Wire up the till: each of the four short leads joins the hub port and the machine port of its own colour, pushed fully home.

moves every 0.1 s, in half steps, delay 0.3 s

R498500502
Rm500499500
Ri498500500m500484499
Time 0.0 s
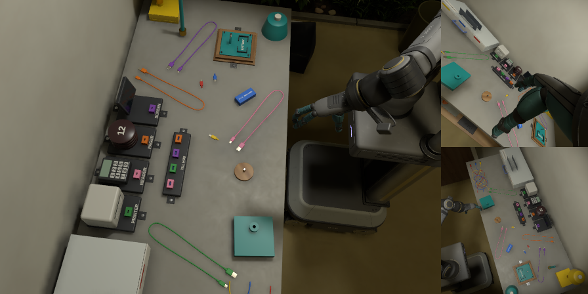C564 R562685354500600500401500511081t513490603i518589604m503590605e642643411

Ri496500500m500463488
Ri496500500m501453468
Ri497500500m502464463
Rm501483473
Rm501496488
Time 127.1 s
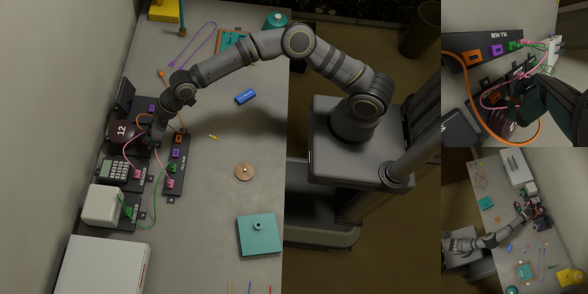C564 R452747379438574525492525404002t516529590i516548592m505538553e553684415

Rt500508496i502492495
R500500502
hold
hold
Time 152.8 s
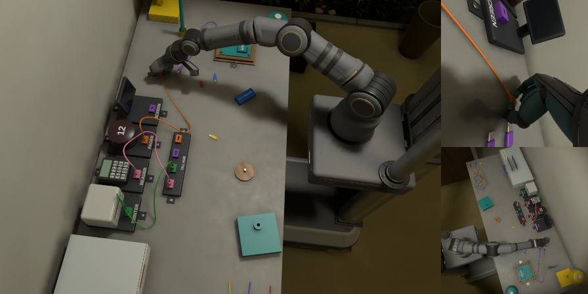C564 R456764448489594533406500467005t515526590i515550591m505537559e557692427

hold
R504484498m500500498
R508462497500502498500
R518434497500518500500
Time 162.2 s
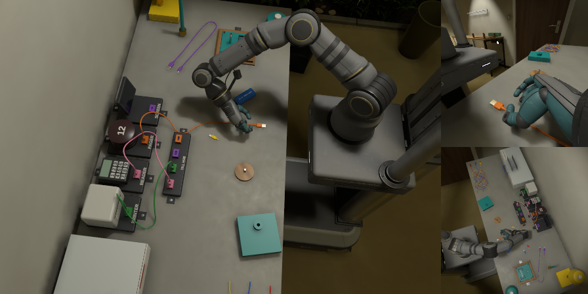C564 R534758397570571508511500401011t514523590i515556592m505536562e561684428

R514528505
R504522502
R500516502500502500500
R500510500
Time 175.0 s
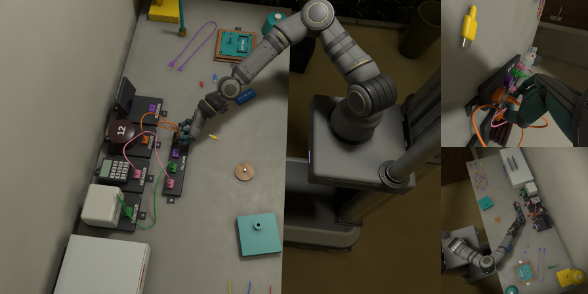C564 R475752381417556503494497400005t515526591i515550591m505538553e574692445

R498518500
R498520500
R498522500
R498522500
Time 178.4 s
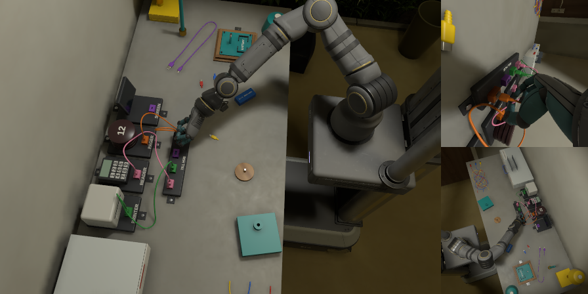C564 R474749381424564508489500401007t514525590i515553591m505536562e571682438

Ri501495500
Rt500502500i500495500
Rt501503500i499500500
Rt501504500i500501500
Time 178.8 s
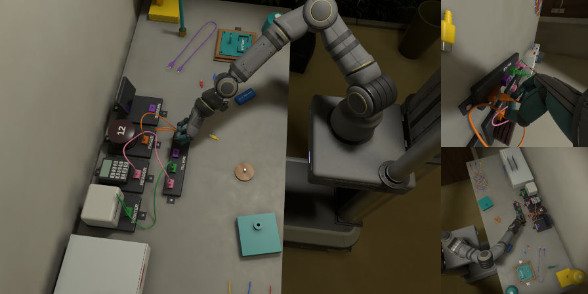C564 R474749381424564508489500401001t514529591i515548592m505536562e571682438

Rt500500499i500499499
Rt501506496i502491495m500500499
Rt502512492i503485491m500500497
Rt502517489i503483488
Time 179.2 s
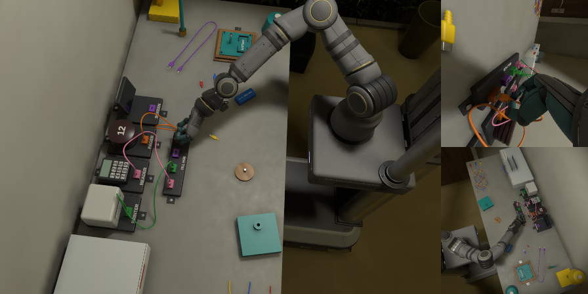C564 R474749381424564508489500401000t515531591i515547592m505536562e571682438

R500504502m500500497
R500506502m500500497
R498510502
R498514502m500500497
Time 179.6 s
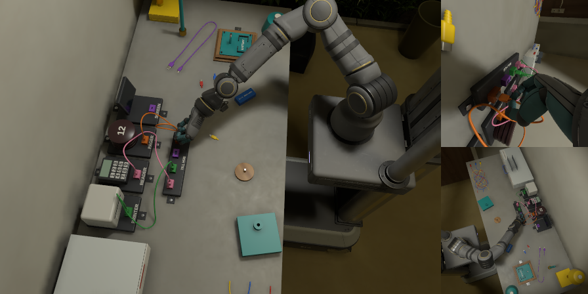C564 R474750381424564508489500401000t515532590i516544591m505536559e571682438

R498516502
R500518502
R500522502m500500498
R498524502
R498528504
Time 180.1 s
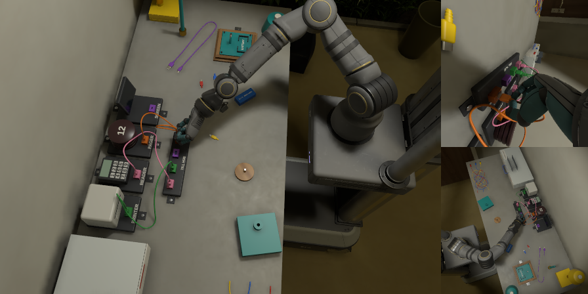C564 R474750381424564508489500401000t514532589i516544591m505537556e571682438

R498528504m500501499
hold
hold
hold
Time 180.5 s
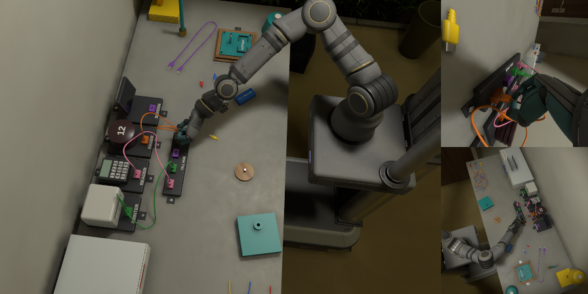C564 R474751381423564508489500401000t513532589i516544591m505537554e571683439

hold
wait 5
R498510502t504516491
R498500502500500500500t503510495i502490494m500500502
R498498502t502501500i500501499m500500504
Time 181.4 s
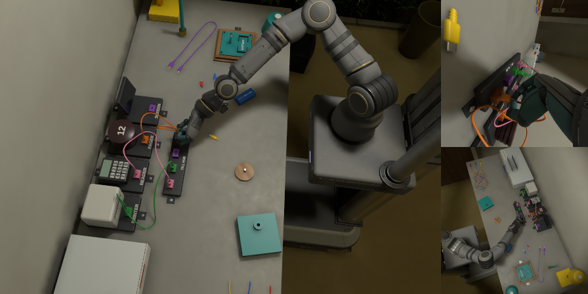C564 R474751381423564508489499401000t513532589i516544591m505537553e571684439

R500494502t501494501i499508500m500499505
R512480503t501493502i499509501
R527462506500502500500t501493502i499508501m500500502
R540442519499510492500t500497501i499503501m500500502
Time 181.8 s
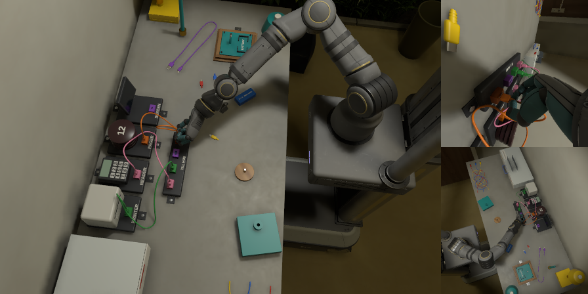C564 R474751381424564508489499401000t514532589i516545591m505537556e571683439

R545432532497522482500m500500504
R540436543494536470500i500499500
R530446552489548463500m500500502
R519458559486556457500t500501500m500500501
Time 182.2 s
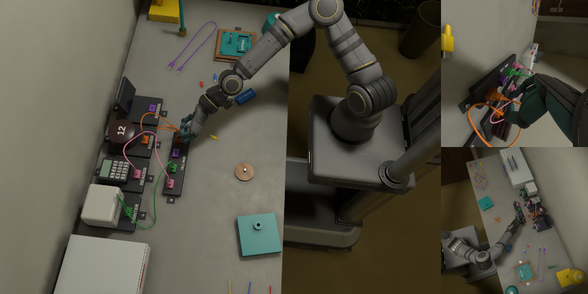C564 R478745382425565510486499401007t515525591i515554592m505537559e574679439

R512464567482560455500
R506468576478562456500
R501472582474562458500
R497478591471562460500
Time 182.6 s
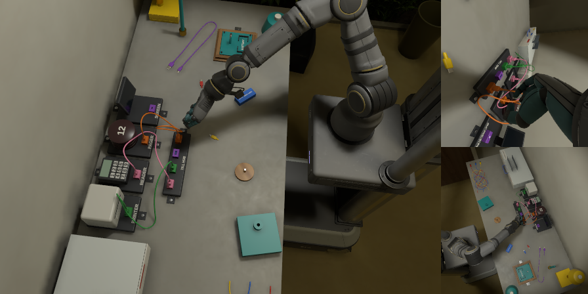C564 R484738391443579522463499407007t515526591i515553592m505536562e582662430

R494484595467562465500
R492490601465562467500
R490496603463562469500
R489502605460560471500
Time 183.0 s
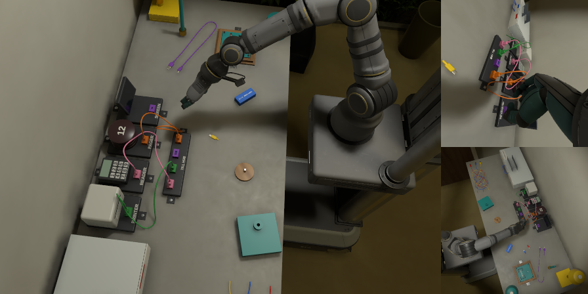C564 R485734403471592524434499425006t515526591i515553592m505536562e583655420

R487508607458560475500
R487514609456560480500
R485518610454562482500
R485522606453562486500
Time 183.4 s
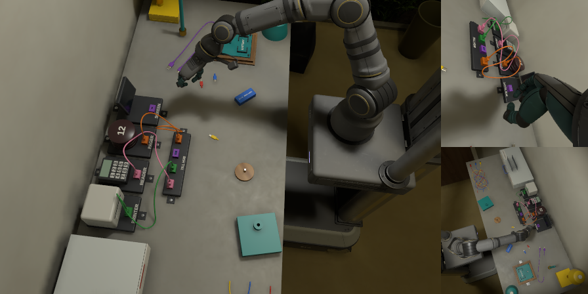C564 R484734419493599511413499450006t515526591i515553592m505536562e581657420

R486528603451562490500
R488532597452560496500
R488536593452560500500
R489540585452560504500
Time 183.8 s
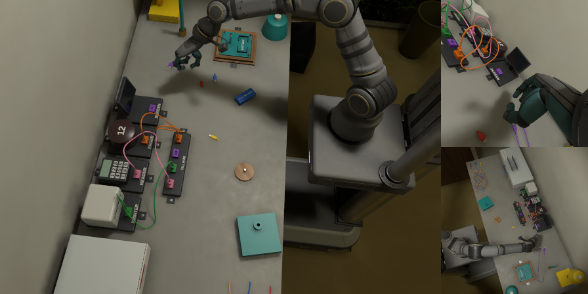C564 R482736432502599490403500477006t515526591i515553592m505536562e577663426

R491544581452560506500
R494548571453560510500
R495548561455558514500
R498548548459556515500
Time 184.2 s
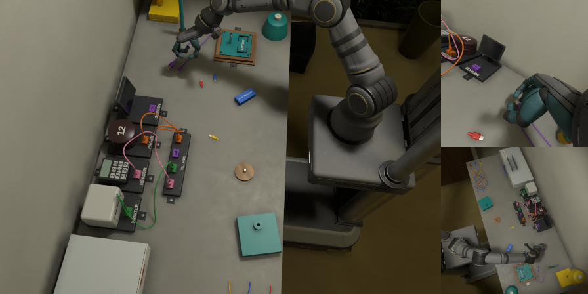C564 R480741446496593464400500509006t515526591i515553592m505536562e575671434

R499548536463550517500
R500550526471542514500
R499550518481530512500
R499538510489518507500
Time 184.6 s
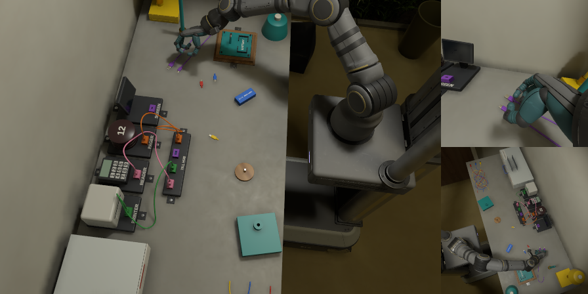C564 R478749456474580445410500543006t515526591i515553592m505536562e578678441

R498522506494510504500
hold
hold
hold
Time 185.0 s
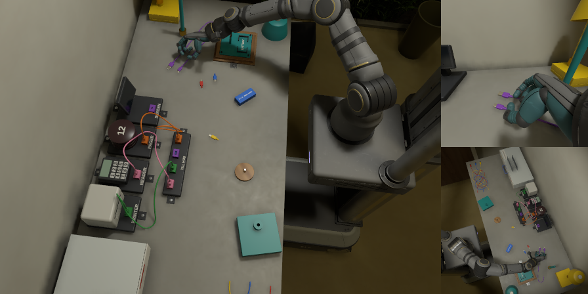C564 R478756459461571442418501557006t515526591i515553592m505536562e582684447

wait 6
R500500498
hold
hold
hold
R493506489500498500500
R486512475500496500500
